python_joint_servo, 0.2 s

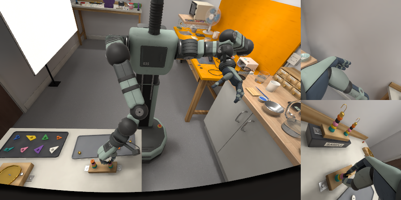R joints 111 -8 20 70 56 -19 48, 595 -200 69, -1 1 -100, 42 -91 -1, 5, tips 12 26 104, 13 50 105, 5 37 56, -8 35 50. L joints 135 80 85 144 76 19 43, 456 261 351, 60 -61 -52, -68 -73 8, 81, tips 13 10 103, 18 -89 104, 3 -89 105, -11 -90 102. Torso joints 775. Base. Camera 861 -95 682, -72 11 -68, 7 99 9
right.servo_j([1.937, -0.137, 0.354, 1.230, 0.975, -0.331, 0.844])
right.gripper.move(0.005)
right.move_thumb(0.012, 0.026, 0.104)
right.move_index(0.013, 0.050, 0.105)
right.move_middle(0.005, 0.037, 0.056)
right.move_ring(-0.008, 0.035, 0.050)
left.servo_j([2.354, 1.403, 1.483, 2.509, 1.326, 0.328, 0.748])
left.gripper.move(0.081)
left.move_thumb(0.013, 0.010, 0.103)
left.move_index(0.018, -0.089, 0.104)
left.move_middle(0.003, -0.089, 0.105)
left.move_ring(-0.011, -0.090, 0.102)
torso.move(0.775)
base.move(0.000, 0.000, 0.000)

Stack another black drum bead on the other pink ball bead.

right.gripper.move(0.010)
right.move_thumb(0.012, 0.022, 0.104)
right.move_index(0.012, 0.055, 0.105)
right.move_middle(0.005, 0.037, 0.057)
right.move_ring(-0.008, 0.034, 0.050)
